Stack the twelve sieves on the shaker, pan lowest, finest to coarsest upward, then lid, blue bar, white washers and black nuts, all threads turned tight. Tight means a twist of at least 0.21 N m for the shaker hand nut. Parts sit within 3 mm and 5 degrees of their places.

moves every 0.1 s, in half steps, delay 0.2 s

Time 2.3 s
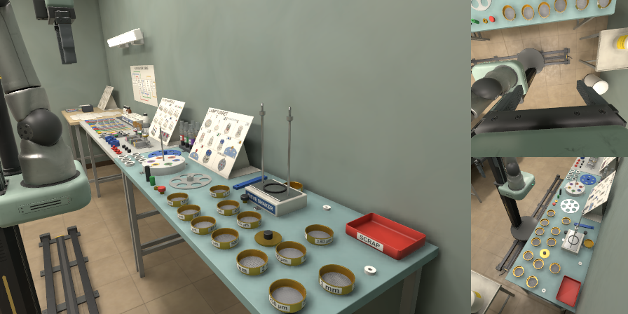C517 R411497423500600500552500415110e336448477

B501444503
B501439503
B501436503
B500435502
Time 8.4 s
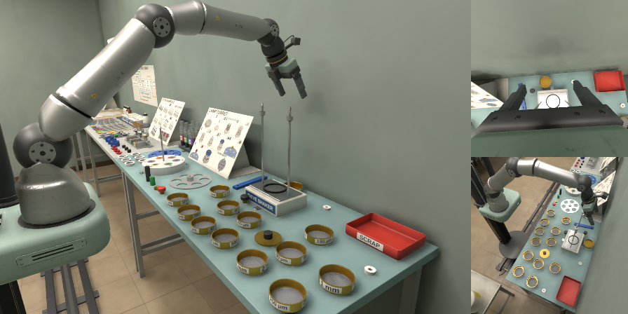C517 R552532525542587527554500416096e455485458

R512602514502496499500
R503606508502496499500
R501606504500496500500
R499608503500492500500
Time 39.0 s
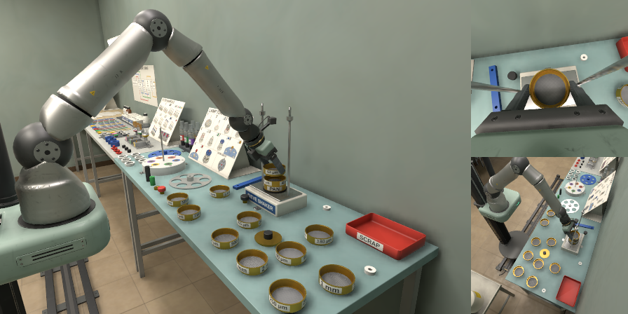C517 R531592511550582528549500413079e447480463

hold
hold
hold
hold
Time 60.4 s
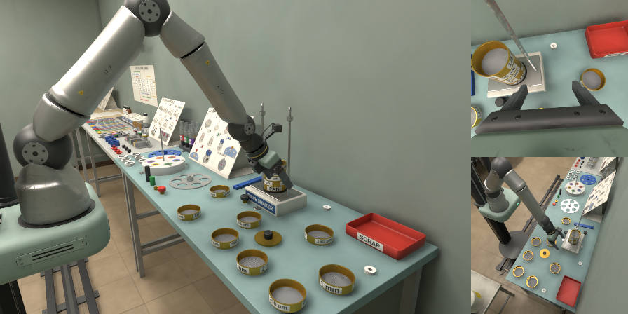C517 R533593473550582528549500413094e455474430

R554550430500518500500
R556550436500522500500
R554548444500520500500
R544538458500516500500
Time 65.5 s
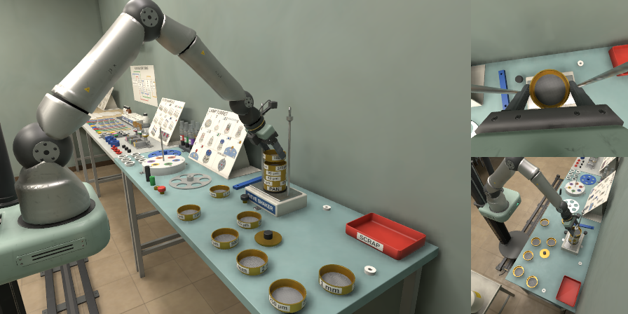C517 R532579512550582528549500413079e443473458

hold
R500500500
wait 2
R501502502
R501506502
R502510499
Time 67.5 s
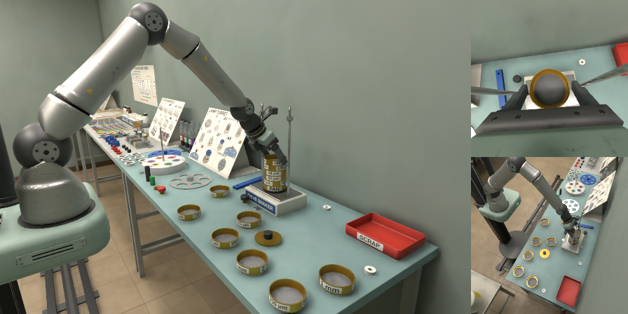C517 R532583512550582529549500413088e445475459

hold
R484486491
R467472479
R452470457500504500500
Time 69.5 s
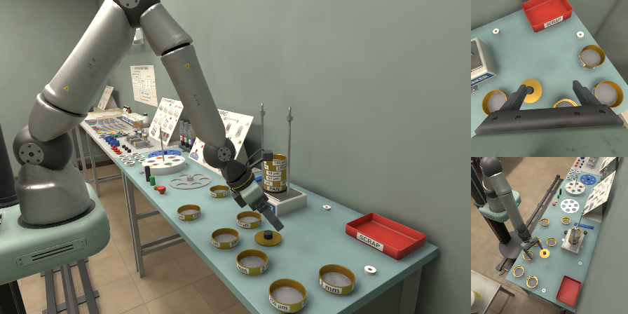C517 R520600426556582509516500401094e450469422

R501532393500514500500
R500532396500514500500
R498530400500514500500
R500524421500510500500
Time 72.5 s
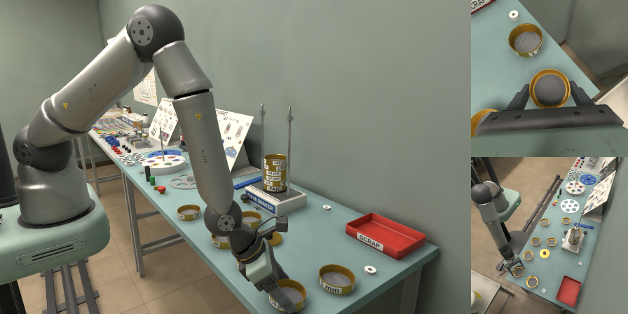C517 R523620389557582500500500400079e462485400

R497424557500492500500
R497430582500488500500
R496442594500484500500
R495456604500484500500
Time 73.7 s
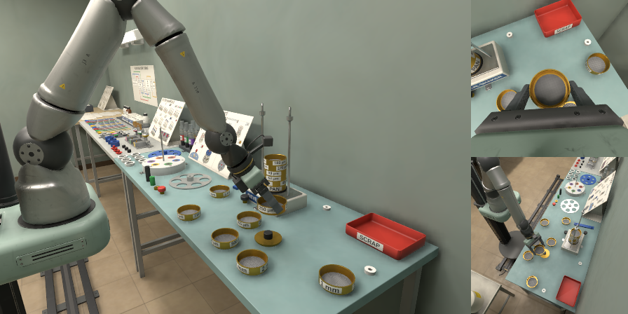C517 R520588448555582516529500404079e441463429

R493468608502484499500
R495466607500484500500
R496466609500484500500
R499468609500484500500
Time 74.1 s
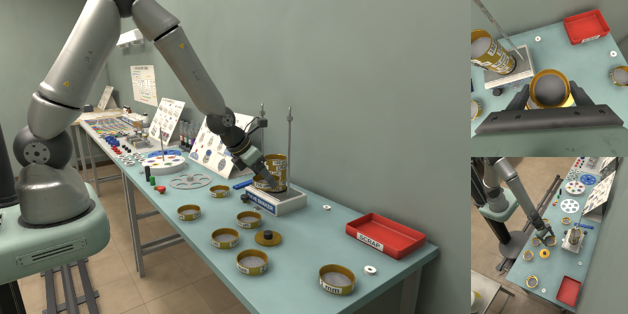C517 R519582469553582522538500408079e436461438

R503470609500486500500
R516472607500486500500
R530476603502486499500
R545484585502490499500
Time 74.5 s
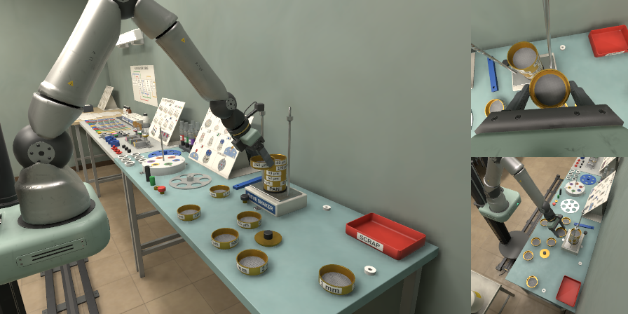C517 R520574495550582528550500413079e435463445

R555490567
R545500542
R529510522
R513516508
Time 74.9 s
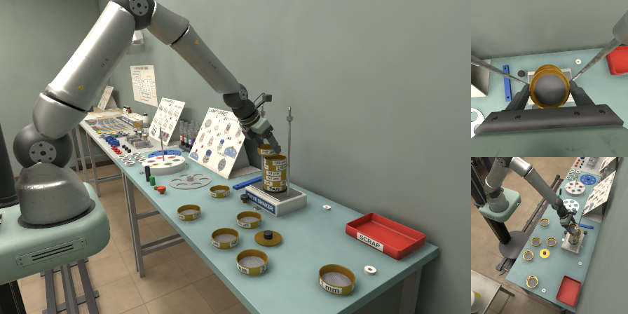C517 R530572511548582531553500415079e442469451

R504518502
R500512500
hold
hold
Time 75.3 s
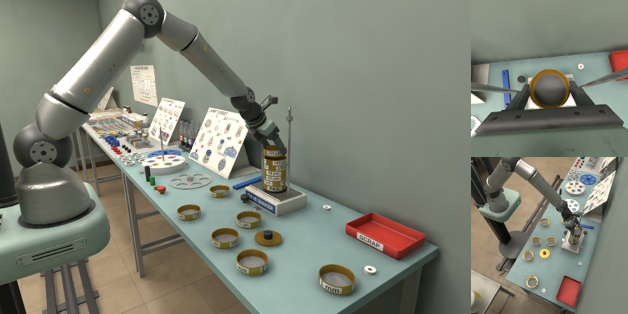C517 R532575512549582531553500415079e445472452

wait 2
R500502500
R500506500
R500510500
R500510500
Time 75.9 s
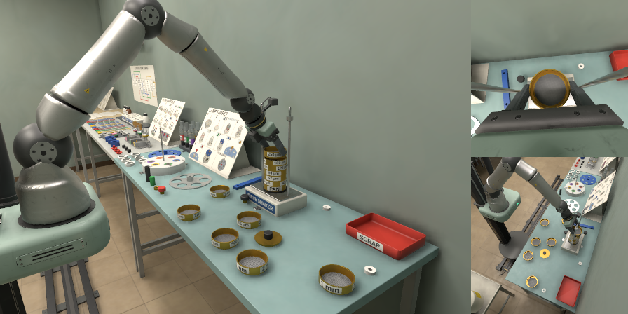C517 R532576512549582531553500415079e445472453

R500510500
R500508500
R500506500
hold
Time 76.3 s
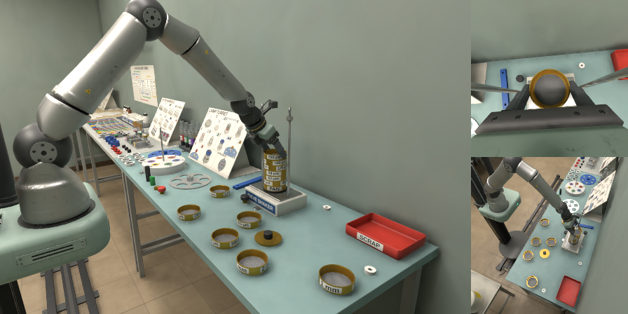C517 R532578512549582531553500415079e446473453

hold
hold
hold
R500500500
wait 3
R500500500500500500510
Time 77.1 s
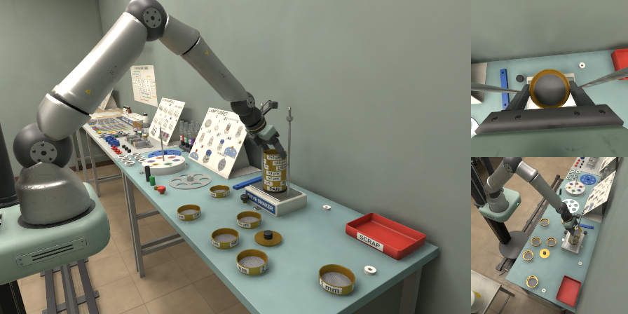C517 R532578512549582531553500415079e446473453

R500500500500500500509
hold
hold
hold
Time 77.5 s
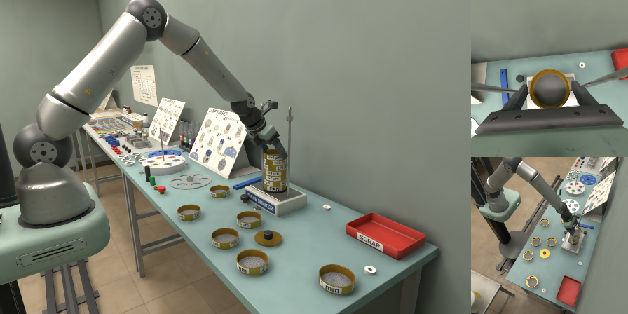C517 R532578512549582531553500415088e446473453

hold
R487488492
R471478481
R451476466500502500500
R439490452498502501503
R442522442498504501500
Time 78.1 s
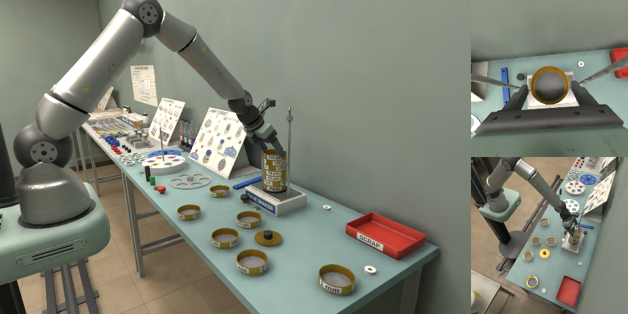C517 R527575509549581531553500415088e440468451

R453556437
R462576439500504500500
R466580439500504500504
R467578440500504500500
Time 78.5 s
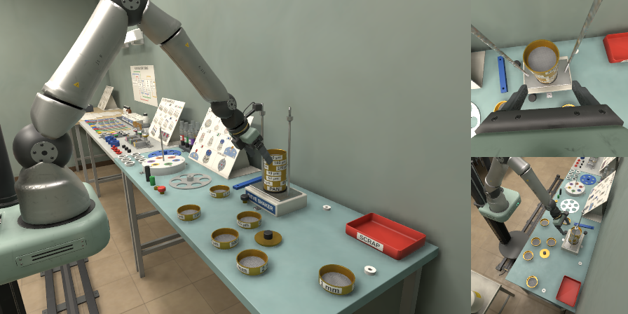C517 R516582496549582529551500414091e437465450

R467580440500504500500
R468576442500504500500
R470572445498504501503
R477556458498504501500
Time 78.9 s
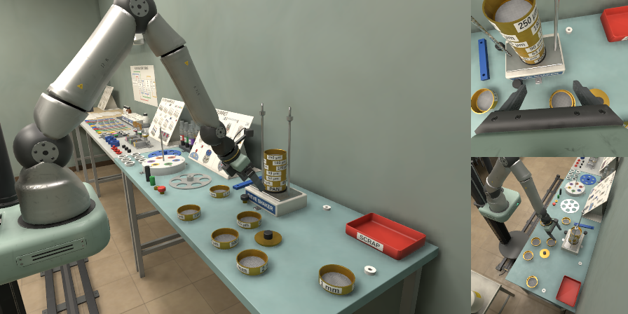C517 R508600483551582528548500412095e443471453

R483538471
R492520484
hold
hold
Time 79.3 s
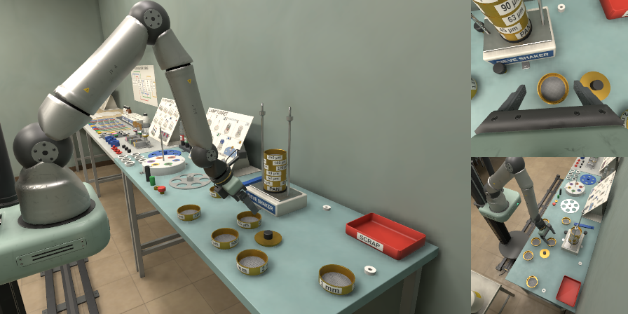C517 R504610474551582526546500411098e448476455

R500500500
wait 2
R506514501500504500500
R510528501500508500500
R511532502500508500500
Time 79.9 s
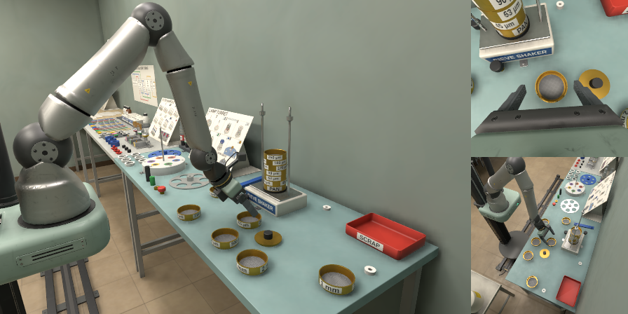C517 R504611474551582526546500411098e448477456

R508532502502506499490
R506530501
R503524501500502500500
R500514500
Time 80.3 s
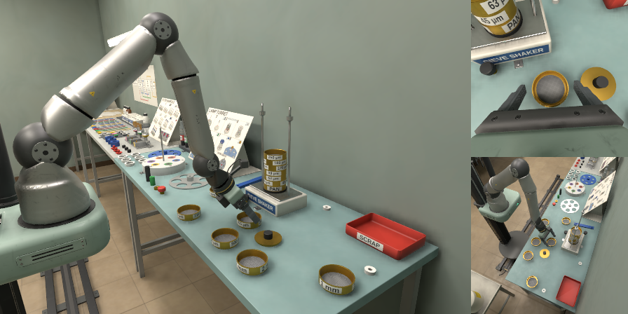C517 R506618475552582524541500409088e452483460

hold
hold
R500500500500500500460
R500500500500500500460
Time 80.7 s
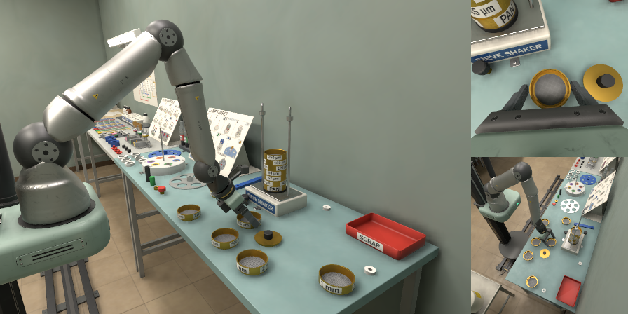C517 R506621475553582524541500409088e453485461

R500500500500500500460
R500500500500500500490
R500500500500500500490
R500500500500500500490
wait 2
R500480500
R499456503
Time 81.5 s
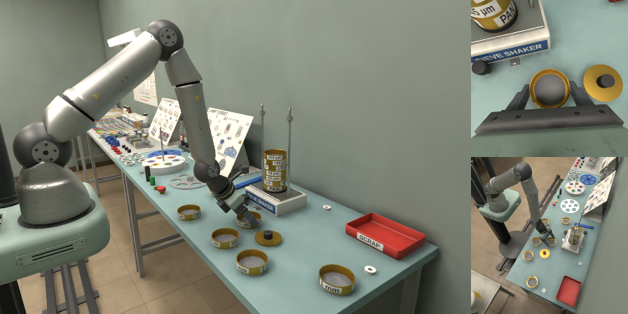C517 R506621475553582524541500409079e453485461

R501430509500498500500
R502414518500496500500
R503406527500494500500
R503404534500490500500
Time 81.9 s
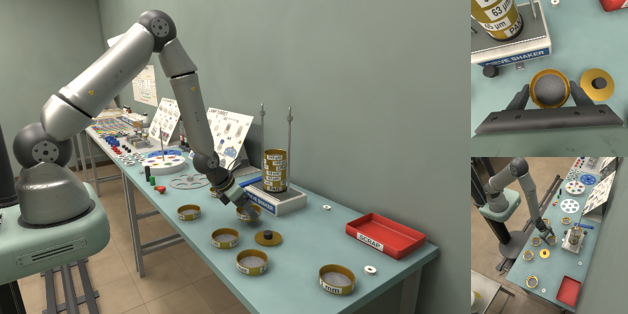C517 R507607477552582524542500409079e445474456

R504404538500488500500
R505406543500488500500
R509410549500488500500
R516416552500488500500
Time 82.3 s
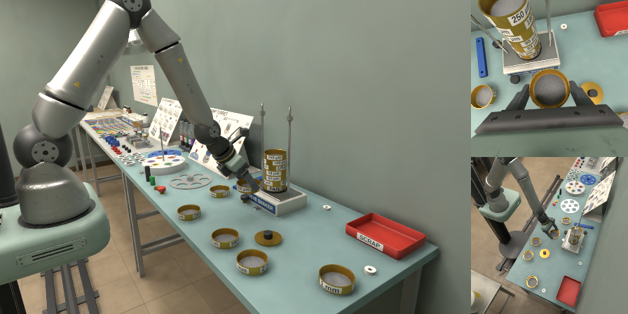C517 R507588484550582528548500412079e433462447

R529424558500488500500
R544436562500488500500
R562456564
R571474563
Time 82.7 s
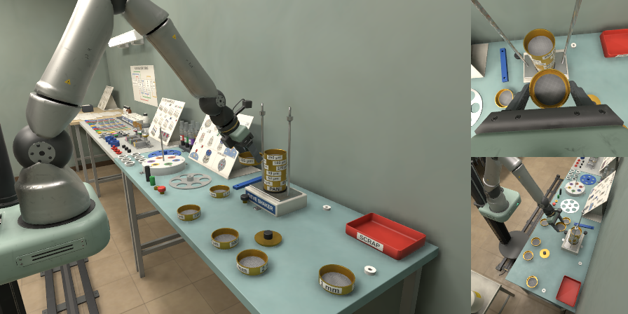C517 R512571496548582532556499417079e432459440

R569492557
R563502544
R545512528502500499500
R524516515
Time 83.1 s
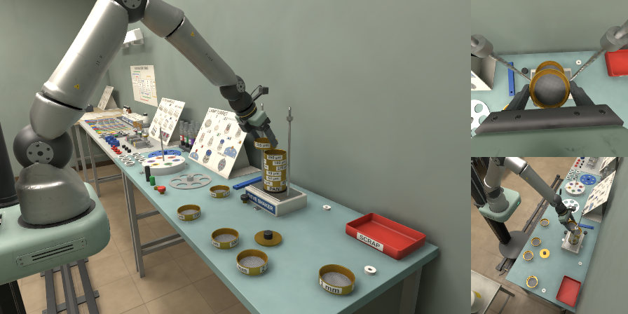C517 R528566509547582533558500418079e442467445

R509518506
R504518502
hold
hold
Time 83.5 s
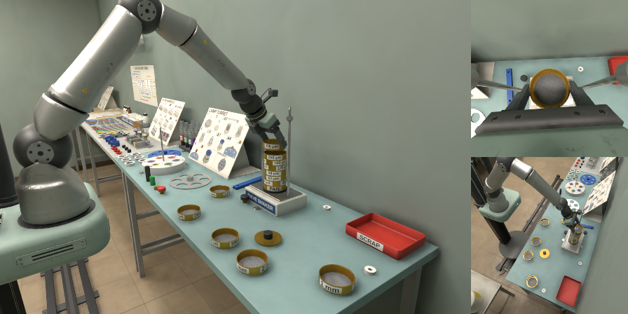C517 R532570512547582533558500418079e445470447

hold
hold
hold
R500504500
R498508501
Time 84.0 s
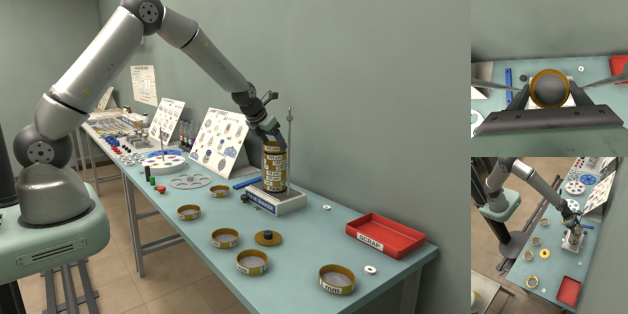C517 R532571512547582533558500418079e445470447

R498510501
R500510500
R502510499
R500510500
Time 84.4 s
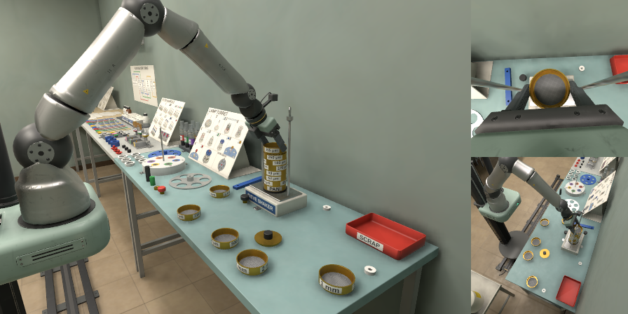C517 R531573512547582533558500418079e446471448

hold
hold
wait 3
R500504500500500500510
hold
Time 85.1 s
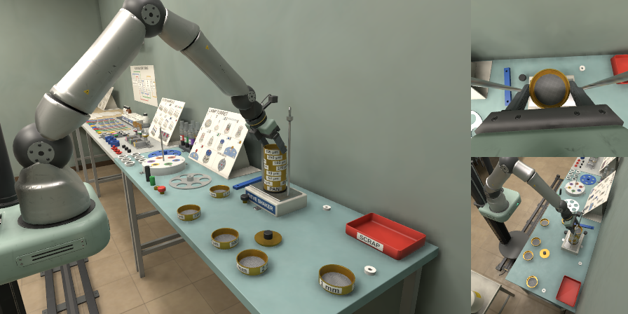C517 R531573512547582533558500418079e446471448

hold
hold
hold
hold
R485486488
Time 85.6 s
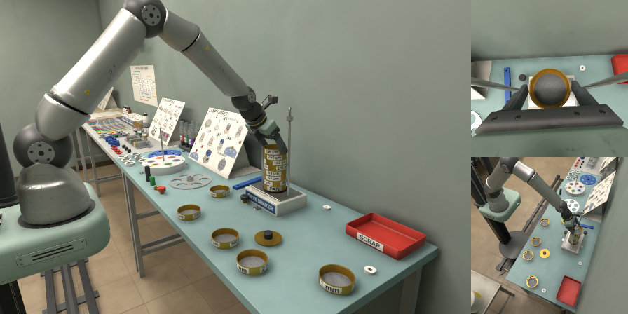C517 R531574512547582533558500418089e446472448

R469472475
R448472458
R436488444500498500500
R435514432
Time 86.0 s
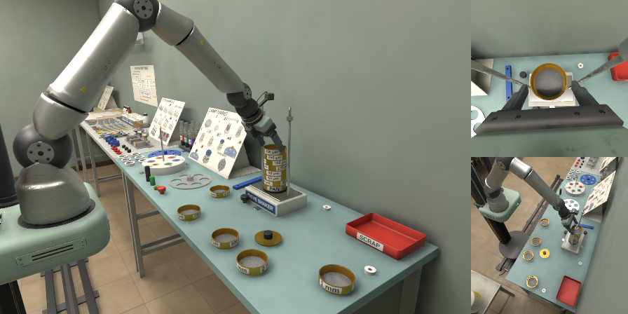C517 R525570507547582533558500418089e440466444

R443542425499498503503
R449558424499496503500
R450560422500496500500
R450560422
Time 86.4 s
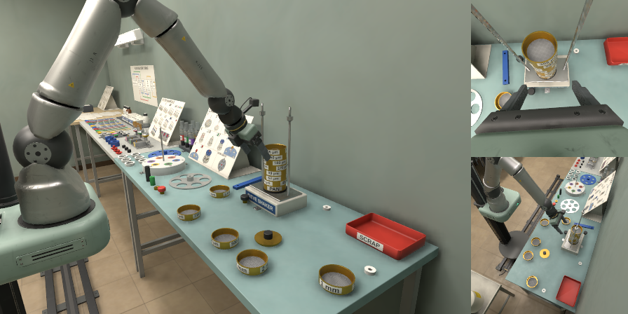C517 R511579488546582535560500420092e436461436

R452562424500498500503
R452562421498496501500
R452560421e525514483
R452560424500496500500e530518484
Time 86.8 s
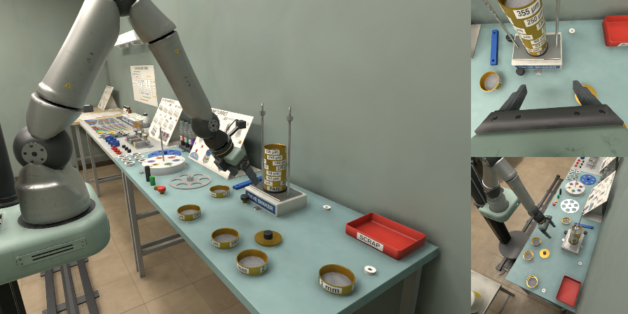C517 R501590473546582535561500421095e439462431

R452562424500496500503
R453560423
R455556429500498500500
R465544444
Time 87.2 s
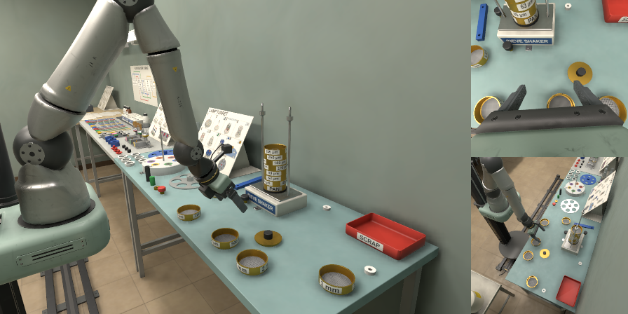C517 R491604456545582536563500422098e447467426

R476530461
R487516480
hold
hold
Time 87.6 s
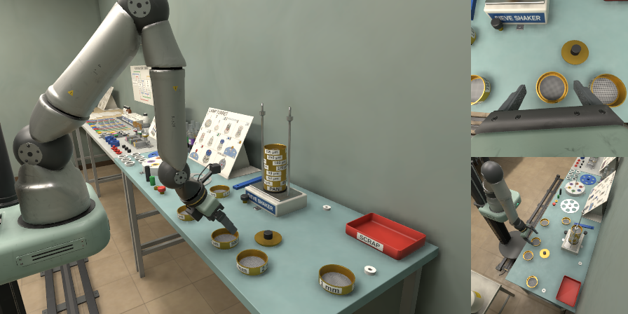C517 R485611447545582537564500423098e454472422

hold
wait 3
R502500499
hold
hold
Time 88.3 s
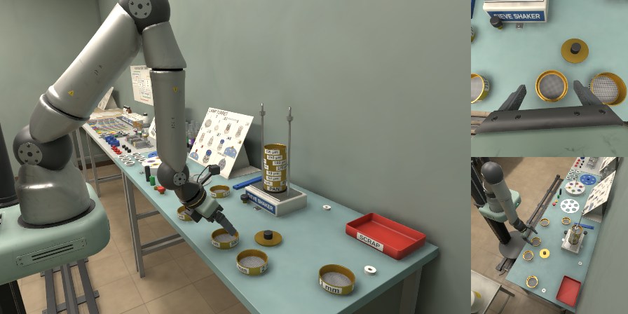C517 R485611447545582537564500423098e454472422

hold
R507514503
R512528504500502500500
R512534504500504500500
R509532503500504500490
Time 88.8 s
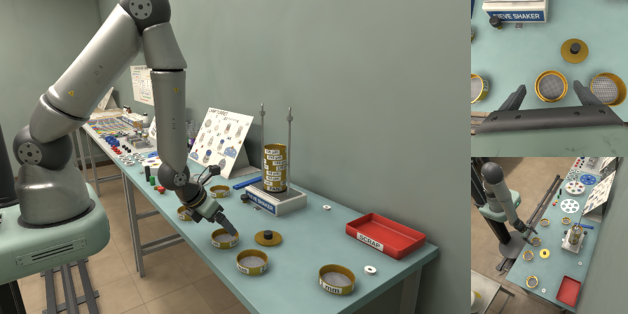C517 R486613448545582537564500423098e457475423

R507530503
R503526501
R500514500
hold
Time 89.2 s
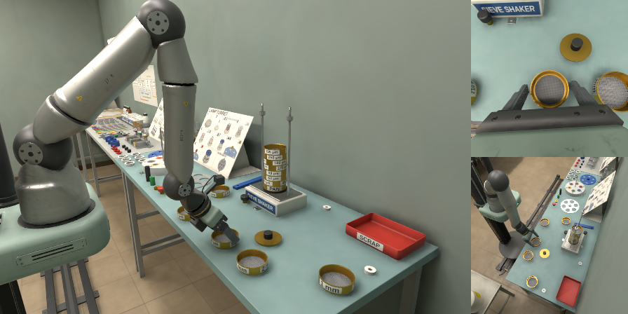C517 R488620448545582536562500422088e462482425

hold
R500500500500500500460
R500500500500500500460
R500500500500500500460
